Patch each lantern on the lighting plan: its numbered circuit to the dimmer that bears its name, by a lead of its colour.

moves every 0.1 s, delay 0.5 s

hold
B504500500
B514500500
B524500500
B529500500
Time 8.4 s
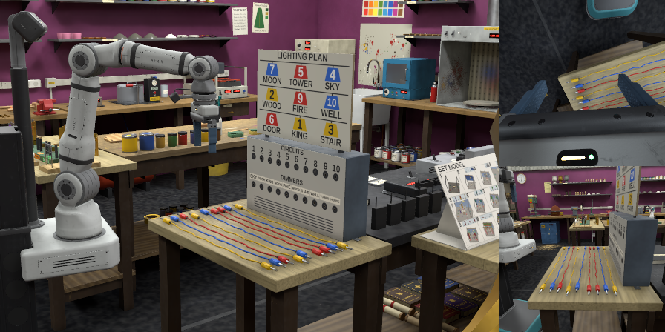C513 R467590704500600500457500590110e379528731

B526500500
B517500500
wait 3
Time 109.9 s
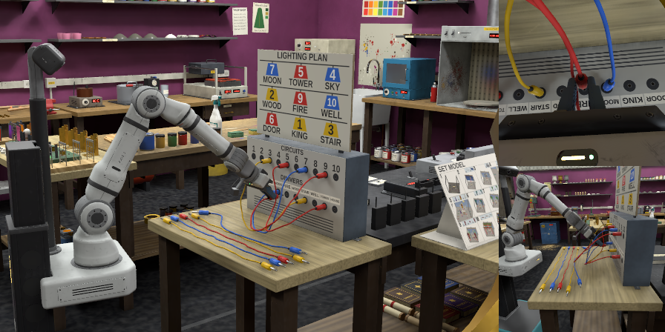C513 R519656817556569547436499577016e417563760

R511500508
R513500510
R514500511
R516500512
R516500513
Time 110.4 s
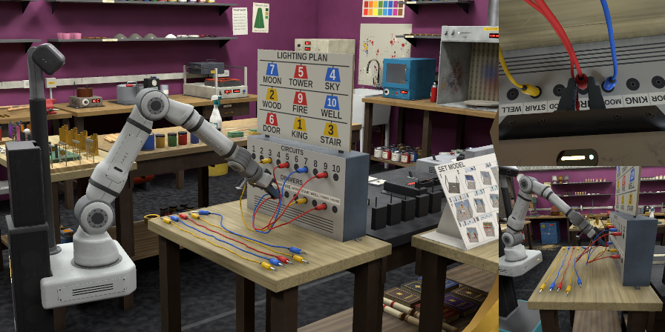C513 R523657821556569546437500577016e420565762

R513500510
R510500508
R505500504
R500500500
R498500499
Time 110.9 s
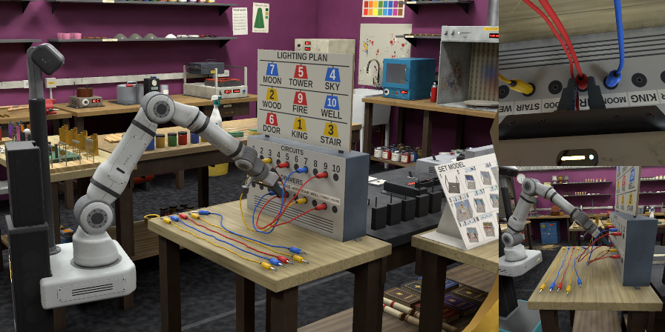C513 R529657825555569546437499577017e425569765

hold
hold
R499499499500500500514
hold
hold
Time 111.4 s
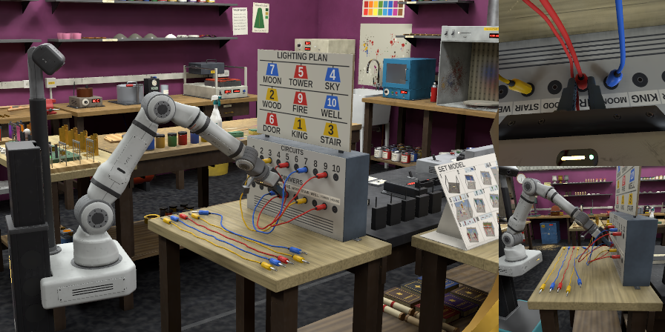C513 R529657826556568547437499577016e425568765

hold
R499500499
R496496497
R491491493
R485482488
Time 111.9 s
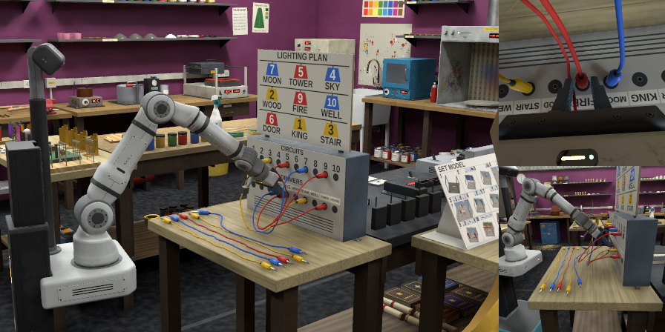C513 R529656825557568547437499578030e424568765

R478474483
R474465480499497501500
R474458480499493501500
R480457485498487501500
R488459492498482502500
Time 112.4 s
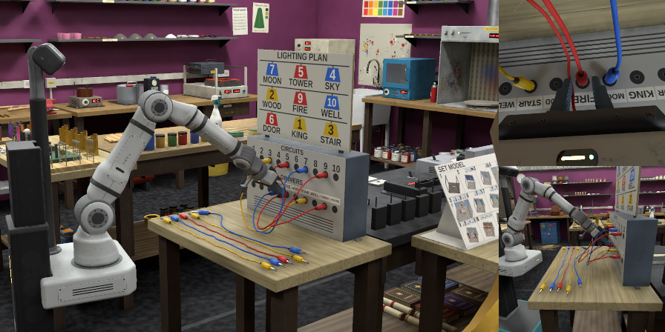C513 R526654824557568547437499578030e422567764

R496465499498480502500
R500470502498480502500
R499475506498480502500
R497479508497479502500
R492485512497479501500
